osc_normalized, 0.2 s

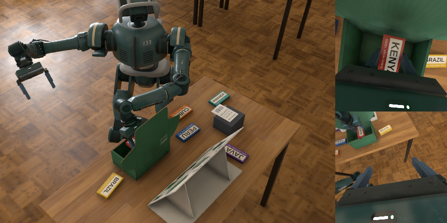R 492 -365 279, 50 53 -68, 74 -67 2, 110. L 608 97 96, 25 36 -90, 81 -58 -1, 56. Base. Camera 1636 329 1331, -71 -8 -70, -11 99 0

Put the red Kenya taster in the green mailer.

[0.000, 0.000, 0.000, 0.000, 0.000, 0.000, -1.00, -0.022, 0.028, -0.209, 0.000, 0.000, 0.000, 0.20, 0.000, 0.000, 0.000]
